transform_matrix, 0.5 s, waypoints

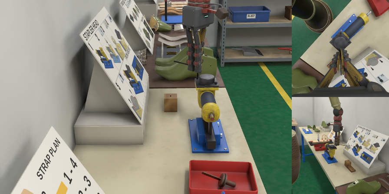R 524 64 991, 2 0 -100, 64 77 1, 3. Base. Camera 583 1171 1355, 8 -92 -39, -100 -7 -3
matrix: -0.769 0.639 0.018 0.524 0.639 0.769 -0.002 0.064 -0.015 0.011 -1.000 0.991; gripper: 0.003
base: 0.000 0.000 0.000

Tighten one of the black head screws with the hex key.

matrix: 0.346 0.938 0.008 0.517 0.938 -0.346 0.001 0.062 0.004 0.007 -1.000 0.990; gripper: 0.000
